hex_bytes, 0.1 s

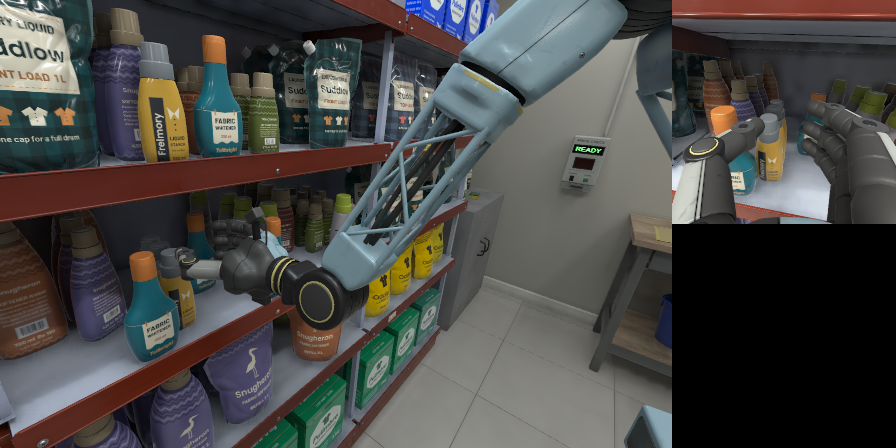R -224 257 528, -85 4 53, 53 1 85, 52, tips 0 -39 176, 30 37 178, 0 36 178, -30 37 179. Base. Camera 444, 2 35 94, 100 -6 0

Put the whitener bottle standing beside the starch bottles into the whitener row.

7D17297C07F2800802A86800800800800800800800800800800800800800800800
